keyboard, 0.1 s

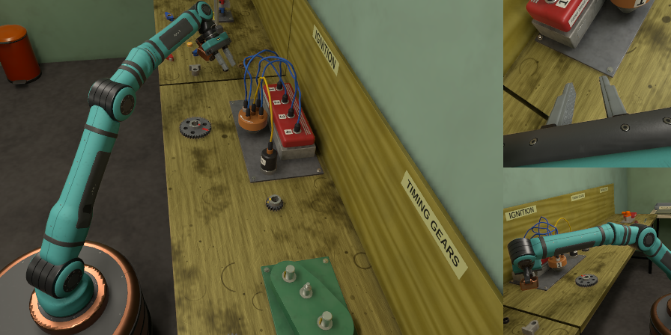R -61 920 1505, 53 73 -44, -63 0 -77, 35. Camera 1884, 2 71 71, 100 -3 0

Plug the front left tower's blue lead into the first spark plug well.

esc
